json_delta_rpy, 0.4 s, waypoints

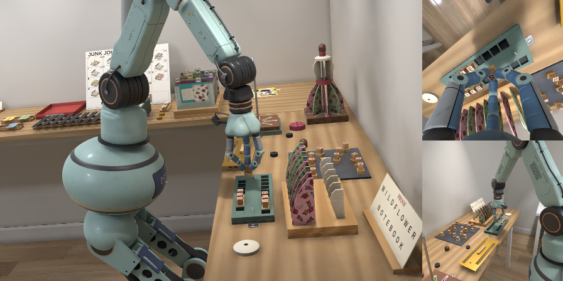R 355 -234 89, 1 1 -100, 86 51 1, 11, tips 0 -14 147, 11 6 146, -12 8 147. Base. Camera 525 -1549 604, -18 93 -31, 98 16 -11

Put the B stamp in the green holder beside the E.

{"arm": {"position": {"x": -20.4, "y": -26.2, "z": -23.4}, "rotation": {"roll": -0.3, "pitch": 0.4, "yaw": 3.5}, "grip": 0.00, "thumb": {"thumb_x": 0.0, "thumb_y": 6.5, "thumb_z": -2.6}, "index": {"index_x": -2.2, "index_y": -0.9, "index_z": -0.9}, "middle": {"middle_x": 8.5, "middle_y": -9.3, "middle_z": -5.6}}, "base": {"forward": 0.0, "left": -0.1, "turn_left": 0.0}}
